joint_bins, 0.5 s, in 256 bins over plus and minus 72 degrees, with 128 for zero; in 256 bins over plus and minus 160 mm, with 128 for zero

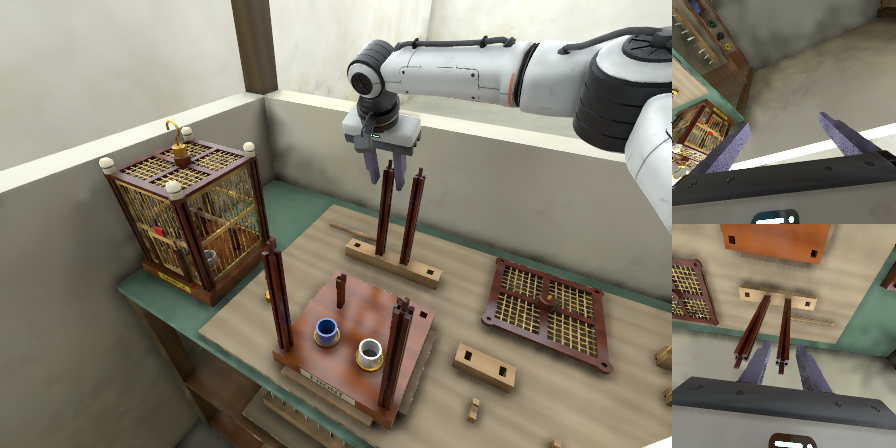R joints 110 35 -117 65 86 -81 83, 642 -387 258, 24 -35 -91, 82 57 0, 46. L joints 143 82 -90 129 101 -114 65, 340 383 430, 47 18 -87, -35 94 0, 128. Torso joints 405. Base. Head -25 37. Camera 149 -37 589, 72 -34 -60, -42 -91 0

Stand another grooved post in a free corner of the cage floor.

124 127 125 124 129 134 127 91 128 128 128 128 128 128 128 255 128 128 128 128 128 128
